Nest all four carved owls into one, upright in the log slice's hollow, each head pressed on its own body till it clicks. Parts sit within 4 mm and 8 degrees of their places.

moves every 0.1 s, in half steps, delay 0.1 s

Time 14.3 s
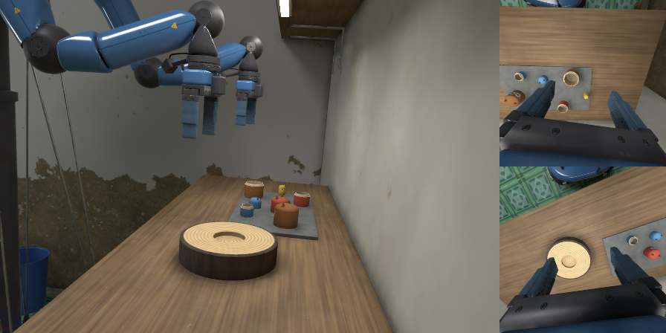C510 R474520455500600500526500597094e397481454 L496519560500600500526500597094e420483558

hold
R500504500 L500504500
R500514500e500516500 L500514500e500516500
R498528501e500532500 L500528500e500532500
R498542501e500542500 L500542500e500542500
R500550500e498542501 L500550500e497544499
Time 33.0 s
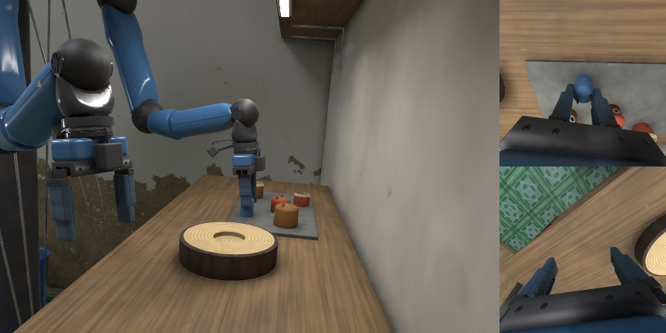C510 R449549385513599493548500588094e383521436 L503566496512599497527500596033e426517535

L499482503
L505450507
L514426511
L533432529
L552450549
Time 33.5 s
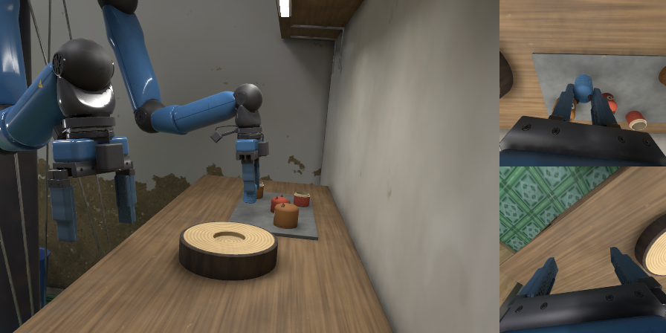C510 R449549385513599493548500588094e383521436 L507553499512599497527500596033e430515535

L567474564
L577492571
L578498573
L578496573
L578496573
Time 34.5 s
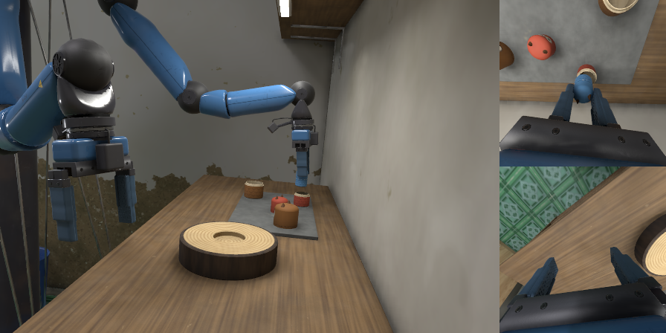C510 R449549385513599493548500588094e383521436 L543552533511599497527500596033e458499544

hold
L500502500
hold
hold
L499510498
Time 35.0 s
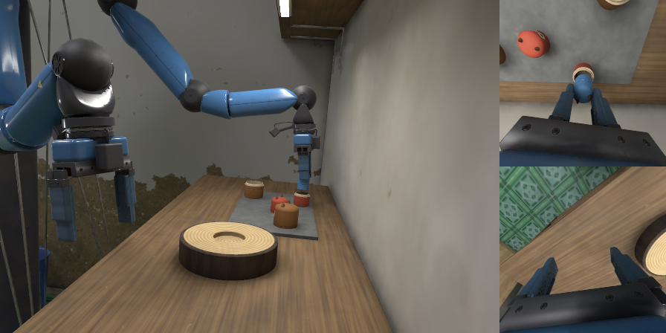C510 R449549385513599493548500588094e383521436 L544554533512599497527500596033e458499544

L499522498
L499536498
L497542499
L500536500
L500524500
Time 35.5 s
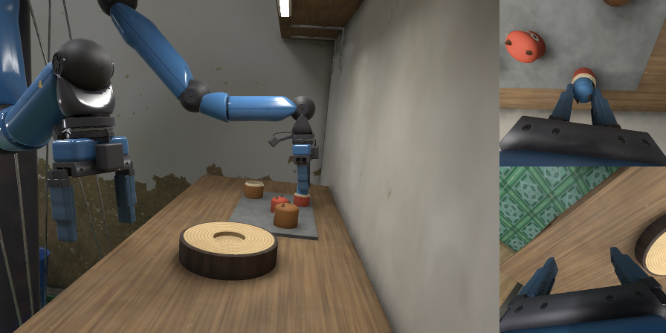C510 R449549385513599493548500588094e383521436 L544563533511599497527500596033e458499544

hold
L498502501500498500500
hold
hold
L500500500500500500512
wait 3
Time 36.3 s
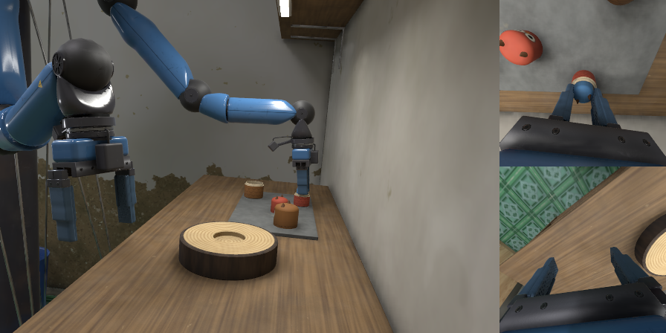C510 R449549385513599493548500588094e383521436 L544564533511599497526500597033e458499544

hold
hold
L500498500
hold
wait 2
L500488500
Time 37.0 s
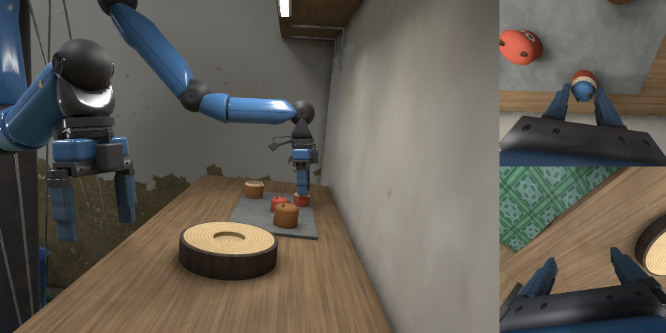C510 R449549385513599493548500588094e383521436 L544564533511599497526500597045e458499544

L499474498
L493458494
L487446486499500498506
L474456470498500496500
L459478450498500496512
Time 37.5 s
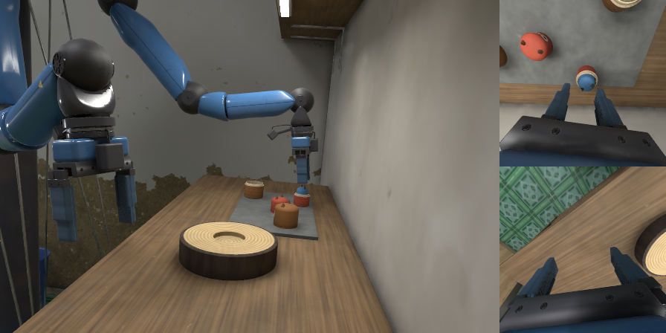C510 R449549385513599493548500588094e383521436 L541553529513599496526500597045e454502543

L448498436499500494500
L443510429499500494509
L448514436498500495500
L460514448498500495500
L475518467
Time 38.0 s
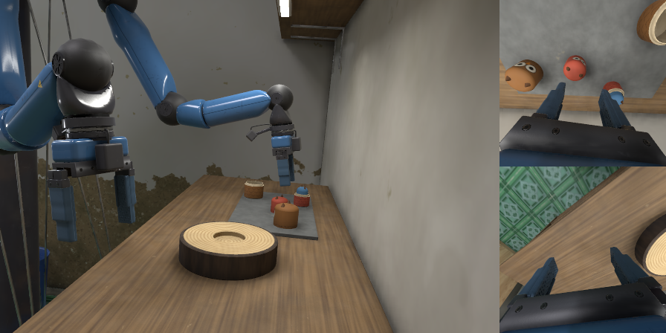C510 R449549385513599493548500588094e383521436 L527555513519598495526500597060e441511538

L487520486
L497512497
hold
hold
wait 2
L500508500
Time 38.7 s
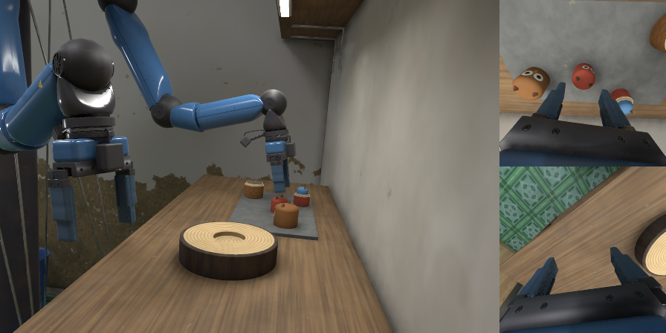C510 R449549385513599493548500588094e383521436 L526558511519598495526500597060e439511538

L500522500
L500540500
L500548500
L499542498
L499528498
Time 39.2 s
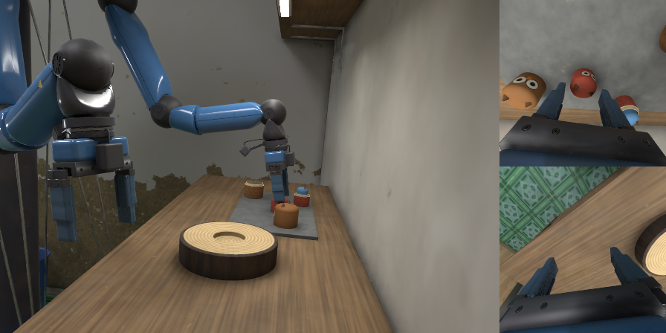C510 R449549385513599493548500588094e383521436 L526567511519598495526500597060e439512538

L498512501
hold
L500500500
L500500500500502500478
hold
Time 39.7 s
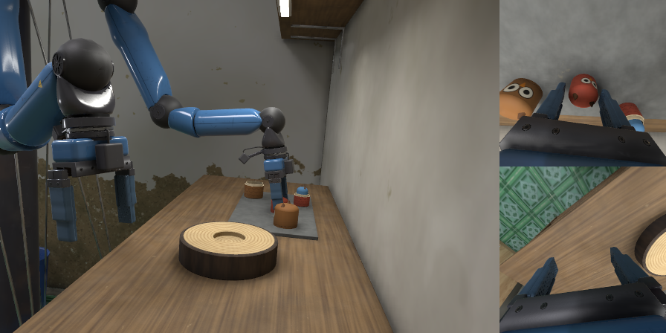C510 R449549385513599493548500588094e383521436 L526570511519598495527500596060e438512538

hold
hold
hold
hold
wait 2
L500488500500500500490
